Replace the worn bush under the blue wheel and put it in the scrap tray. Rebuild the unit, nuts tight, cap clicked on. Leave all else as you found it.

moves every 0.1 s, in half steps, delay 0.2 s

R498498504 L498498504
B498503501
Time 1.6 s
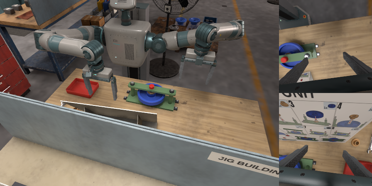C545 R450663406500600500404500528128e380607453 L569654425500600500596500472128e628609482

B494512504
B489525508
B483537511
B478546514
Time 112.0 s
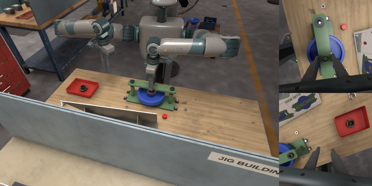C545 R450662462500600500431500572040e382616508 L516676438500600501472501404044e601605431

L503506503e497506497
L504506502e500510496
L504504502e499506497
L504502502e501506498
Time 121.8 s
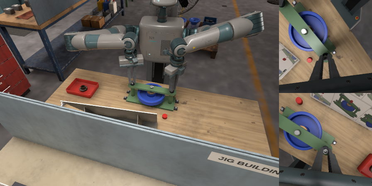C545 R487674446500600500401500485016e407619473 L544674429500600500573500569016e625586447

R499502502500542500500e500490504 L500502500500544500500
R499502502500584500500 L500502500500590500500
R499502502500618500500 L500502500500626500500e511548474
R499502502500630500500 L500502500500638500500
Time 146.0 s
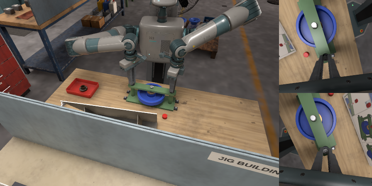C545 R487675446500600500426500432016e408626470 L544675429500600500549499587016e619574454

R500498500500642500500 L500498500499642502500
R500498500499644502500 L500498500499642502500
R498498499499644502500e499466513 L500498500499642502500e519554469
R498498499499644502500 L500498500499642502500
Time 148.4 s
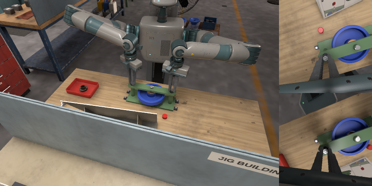C545 R486675446501600500563499422016e412590485 L544675429500600500415500553016e628616434

L500498500500526500500
R501498503500508500500
hold
hold
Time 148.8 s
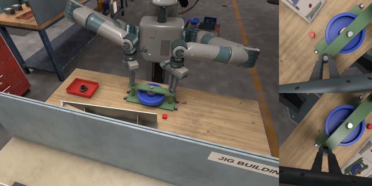C545 R486675446500600500531500405016e415585487 L544675429500600500441500580016e628620432

hold
L501498503500500500500
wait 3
R501498503500500500511 L501498503500500500511
hold
hold
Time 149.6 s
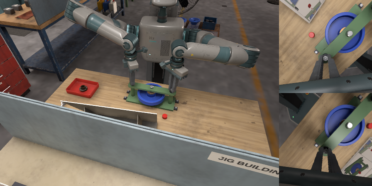C545 R486675446500600500530500405016e415584487 L544675429500600501441500581016e628620432

R499498502
R499498502500490500500 L499498502500488500500e499492502
R499498502500450500500 L500498500498448499500e501476507
R499498502500404500500 L500498500498404499500
R502498501500372500500 L500498500500370500500e504464512
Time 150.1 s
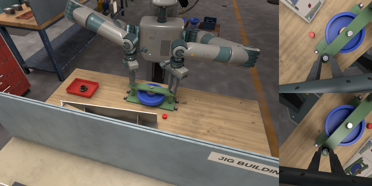C545 R486675446500600500533500406027e415585486 L544675429500600501439500579027e628618433

R500498500500358500500 L499498502500358500500
R502500501500354500500e483548478 L499498502500354500500
R501500503498352499500 L501498503500352500500
R501498503498352499500 L501498503500352500500e501464513
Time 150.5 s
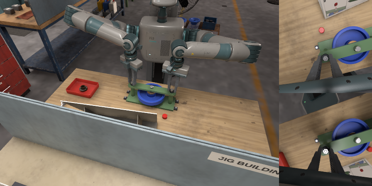C545 R487675446500600500586500448027e412593483 L544675429500600500402500521027e629612435

R499498502500352500500 L501498503500352500500
R501498503500352500500e489544480 L501498503500352500500e498458516
R501500503500352500500 L501498503500352500500
R501498503500352500500 L501498503500352500500
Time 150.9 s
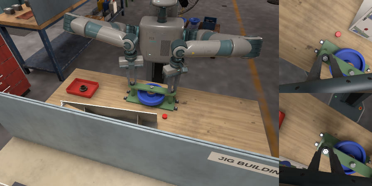C545 R486675446500600500598500519027e410598481 L544675429500600500413500451027e629608437

R499498502500352500500e492542484 L499498502500352500500e493460517
R499498502500352500500 L499498502500352500500
R499500502500352500500 L501498503500352500500
R501500503500352500500e496540483 L501498503500352500500e488458519
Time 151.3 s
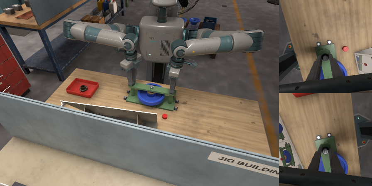C545 R487675446500600500552500586027e408605478 L544675429500600500478500402027e629601439

R501500503500352500500 L502498501500352500500
R501498503500352500500 L502496501500352500500e484452524
R501498503500352500500e500536485 L501498503500352500500
R502498501500352500500 L499498502500352500500
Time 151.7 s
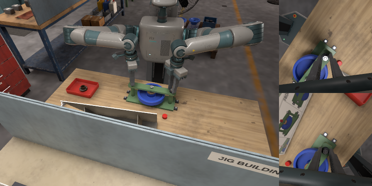C545 R486675446500600500471500596027e407612476 L544675429500600500558500418027e627594443

R502498501500352500500 L499498502500352500500e479452526
R501500503500352500500 L499498502500352500500
R499498502499352502500e503534488 L502498501500352500500e474448531
R499498502499352502500 L501498503500352500500
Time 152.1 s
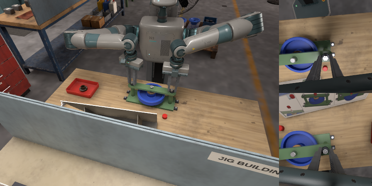C545 R487675446501600500406500533027e407619473 L544675429500600500600500499027e624584448

R499498502499358502500 L501496503499356502500
R501500503500378500500e502528490 L501498503499376502500
R501500503500404500500 L502498501499404502500
R502498501500440500500 L502498501500442500500
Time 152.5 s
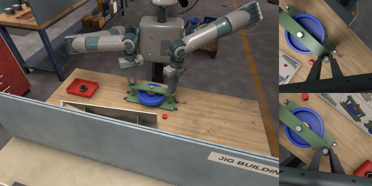C545 R486675446500600500412500453027e407624471 L544675429500600500569500573027e619575454

L501498503500472500500
hold
R501498503500498500473 L499498502500498500473
hold
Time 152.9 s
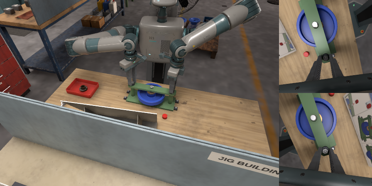C545 R486675446500600500432500427027e408626470 L544675429500600500541500591027e618573455

L500498500
hold
R499498502500512500500 L500498500500510500500
R499498502500552500500 L500498500500548500500
R499500502500596500500e499478508 L500498500500590500500
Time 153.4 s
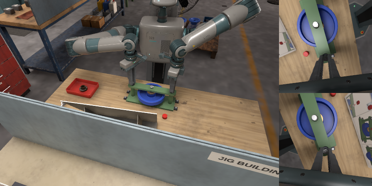C545 R487675446500600500433500426016e408626470 L544675429500600500540500592016e618573455

R499500502500628500500 L500498500500620500500
R499500502500642500500 L500498500500634500500
R499500502500646500500 L500498500500638500500e526558463
R499500502500648500500 L500498500500640500500
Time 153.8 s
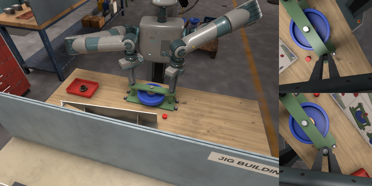C545 R487675446500600500409500459016e407623472 L544675429500600500572500570016e621578452

R499500502500648500500e502464512 L500498500499640502500e519552469
R499500502500648500500 L500498500499640502500
R499500502500648500500 L500498500500638500500
R499500502500646500500e504464512 L500498500500638500500e513548475
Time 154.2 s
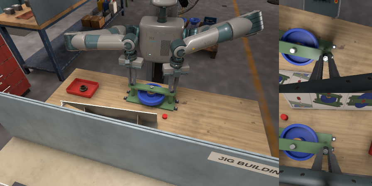C545 R487675446500600500413500549016e407616474 L544675429500600500599500489016e625588446

R499500502500646500500 L500498500500638500500
R499500502500646500500 L500498500500638500500e508544480
R499500502500648500500 L500498500500638500500
R499500502500648500500e507462514 L500498500500638500500e506542481
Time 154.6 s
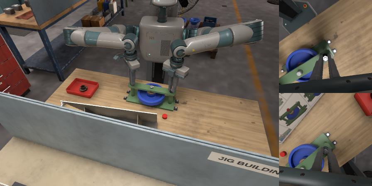C545 R487675446500600500467500594016e407612476 L544675429500600500570500429016e627594443

R499500502500648500500 L500498500500638500500
R499500502500648500500 L500498500500640500500e506542481
R499500502500648500500 L500498500500640500500
R499500502500646500500e512460513 L500498500499638502500e502538484
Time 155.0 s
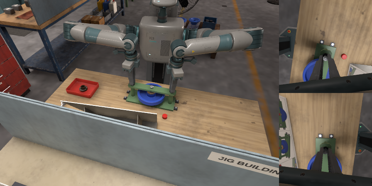C545 R487675446500600500548500588016e408606478 L544675429500600500499500400016e628601439

R499500502500646500500 L500498500499638502500
R499500502500646500500 L500498500499638502500
R499500502500648500500e515458515 L500498500500638500500e501536487
R499500502500648500500 L500498500500638500500
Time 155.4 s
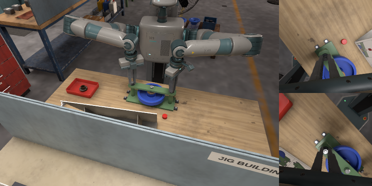C545 R487675446500600500597500524016e409599480 L544675429500600500429500430016e629607437

R499500502500648500500e521452517 L500498500500638500500e498532488
R499500502500636500500 L500498500499630502500
R499500502500596500500 L500498500499592502500
R499500502500552500500
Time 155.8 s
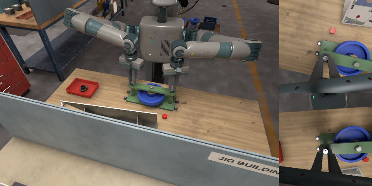C545 R487675446500600500583500444016e412592483 L544675429500600500400500500016e629613435

R499500502500522500500
hold
hold
L499498502500500500500
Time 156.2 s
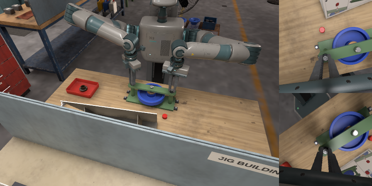C545 R487675446500600500553500415016e414588485 L544675429500600500408500539016e629616434

hold
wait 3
R499500502500502500524 L499498502500500500524
hold
hold
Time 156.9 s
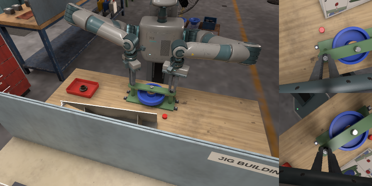C545 R487675446500600500553500415016e414588485 L544675429500600501408500539016e629616434

hold
R501488503 L501490503
R501468503 L501470503
R492444499500498500500 L497454492498502499504
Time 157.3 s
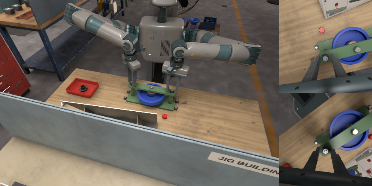C545 R486676446500600500552500415040e414588485 L544675429500600501408500539040e629616434

R474424494500494500500 L490446472
R445426486500488500500 L478464448500500500507
R409446475500484500500 L467504422500500500500e459514483
R380476466500480500500 L458546407500500500505e450534475
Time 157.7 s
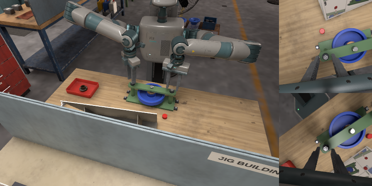C545 R485669446500600500553500415040e413586488 L544669428500600500408500540044e627613434

R364500462500476500500 L459578401e449548472
R358514461499474502500 L463590411
R360520462499472502500 L472592430
R360520462499470502503e448554533 L480580453
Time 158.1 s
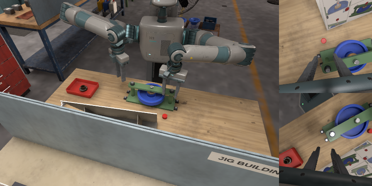C545 R468662440501600500562500421040e403591495 L538673414500600501408499540056e620617431

R360522462499470502500e454552529 L491562475
R360522462499468502500e461546525 L497540490
R361522460499468502500 L501520498
R361522460499468502500 L502508501
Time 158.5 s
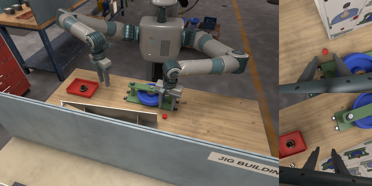C545 R445666433501600500574500432043e393600501 L534687404500600501408500540056e615625428

R362520458497468501500
R362522458497468503500
R362522458497468503500
R362522458498470504500e496528488
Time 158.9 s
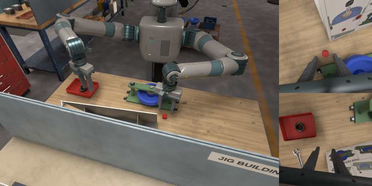C545 R422670427501600501585499447043e387608504 L534690404500600500408500540056e616627428

R361522460499470502500e503524477
R362524458499472502500
R365530460498474504500
R377542462498478504500
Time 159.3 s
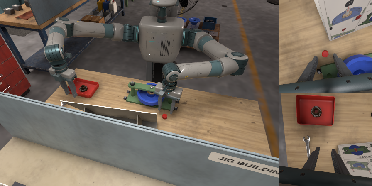C545 R399674419501600500593499462043e385613504 L534690404500600500408500540056e616627428

R398552469498480504500
R429556477497486503500
R460548486497490503500
R485534494
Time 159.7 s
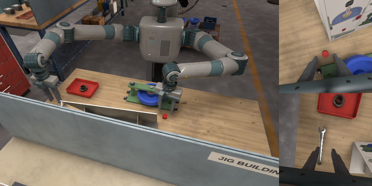C545 R378681413501600501597499475043e387618498 L534690404500600500408500540056e616627428

R496516498
hold
hold
hold
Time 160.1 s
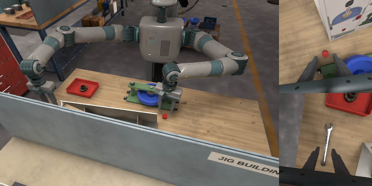C545 R373688411500600500598500480043e387622496 L534690404500600500408500540056e616627428

hold
hold
R504496502
R506496500 L504498502
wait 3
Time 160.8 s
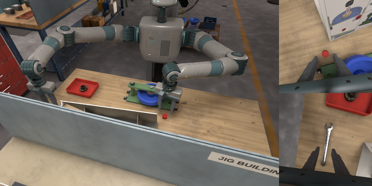C545 R373688411500600499598500480043e387622496 L534690404500600500408500540056e616627428

hold
R503514503 L503516503
R503532503502500501500 L503532503
R503554503503498499500 L504548502
R504564502 L502550501
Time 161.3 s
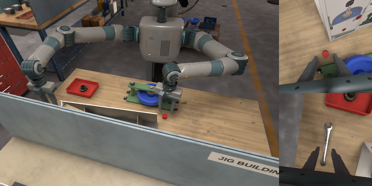C545 R374688411500600499598500480043e387622496 L534690404500600500408500540056e616627428

R504562502 L504550502e495522496
R503552503e500520494 L503544503498500499500e497520497
R503538503 L503536503
R503526503 L501528503
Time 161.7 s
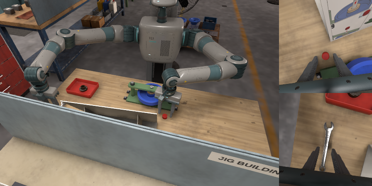C545 R374698411500600501598500480043e386627495 L534698404500600500408500540056e616632427

R502516501 L502518501
hold
R502500501
hold
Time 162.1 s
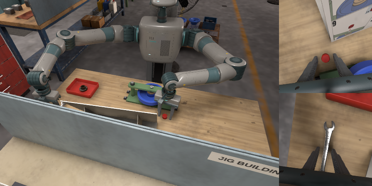C545 R374704411501600501598500480043e386628495 L534704404500600500408501540056e616634427

R503496503499500502460 L503498503500500500460
R503496503499500502460 L504498502500500500460
R503496503500500500475 L502498501500500500460
L502498501500500500490
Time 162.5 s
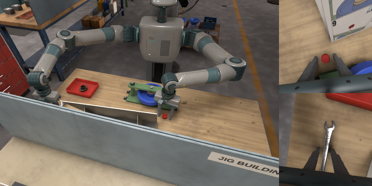C545 R374704411500600501598500480025e386628495 L534704404500600500408501540050e616634427

R502498501 L501498503499500502490
L501498503499500502490
hold
hold
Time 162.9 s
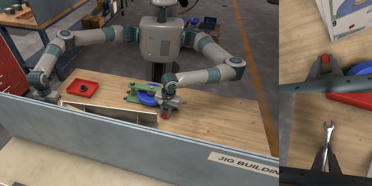C545 R374704411501600500598500480017e386628496 L534704404500600500408500540029e616634427

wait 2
R503476503499496502500 L506476502500498500500
R503450503499490502500 L513452501
R504412502500476500500 L542426502500492500500
R503380503500460500500 L578414506500488500500
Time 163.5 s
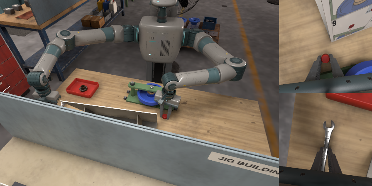C545 R374704411500600501598500481017e386628496 L534704404500600500408500540029e617634427

R506362502500446500500 L610418506500484500500e590456533
R507352503500438500500 L629430508502482501500
R519356506500432500500 L638442507503480499500
R535364510500428500500 L640450506503480499500
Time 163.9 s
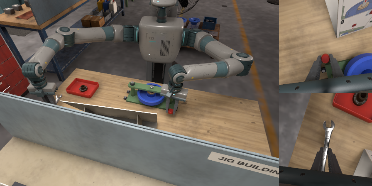C545 R374688411500600500600500500017e387622496 L544691404500600499406500535029e626628430

R564382518500424500500e517446505 L642452507501478498500
R591402527500420500500 L644454507501478498500
R614430532500416500500 L646454508501476498500e601490565
R630456536500412500500 L646456508501476498500e596494567
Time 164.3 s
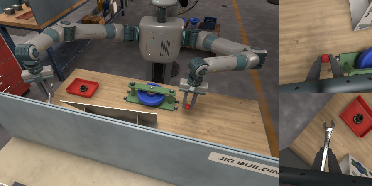C545 R380664413500600500590500544017e390611497 L569682405500600500402500522029e649624441

R638480537501410498500 L644456507500476500500e590496570
R640492538503408499500 L642456507500476500500e582502568
R641496536501406498500 L642456507500478500500e577502571
R640498538501404498500 L644456507501478498500
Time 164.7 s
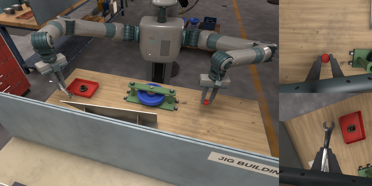C545 R398657417499600499563501578017e389608501 L589675406500600500401500510029e661623450

R643498537501404498500 L644456507501480498500
R642500539503402499500 L640456508501482498500
R643500537503402499500e521492470 L627460507501484498500
R643500537501400498500e528488464 L610466506501488498500
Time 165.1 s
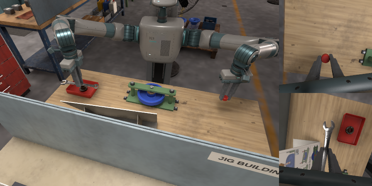C545 R420656423499600499514501599017e389607501 L613668407499600500400499498029e674624462

R640500538501402498500e532486459 L582474506499490497500
R640500538501402498500e539486451 L554482505
R640500538501402498500 L529488503
R640500538503404499500
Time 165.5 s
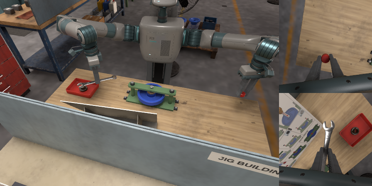C545 R443657429499600499459500591017e393605496 L632663408499600500401499490029e681626471

R641500536501404498500
R641500536501406498500e564490433
R640500538501410498500e571488432
R639498540501412498500e578488431
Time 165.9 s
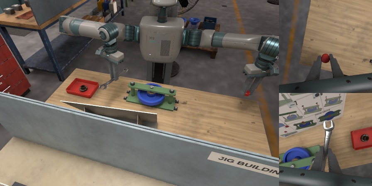C545 R469657436499600499414500551017e403603485 L636662408500600500401500489029e682626472

R637498539501416498500e585490429
R638498537501418498500e592492430
R638502537501422498500e598494430
R636506537500424500500e604498430
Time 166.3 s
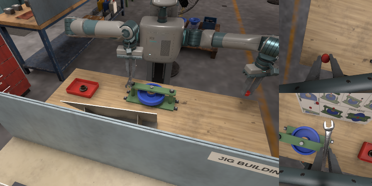C545 R489657441499600500400500509017e413601476 L636662408500600500401500489029e682626472

R632520537500430500500e605508433
R622534535501436498500e601518438
R596552529501446498500
R565562520501458498500
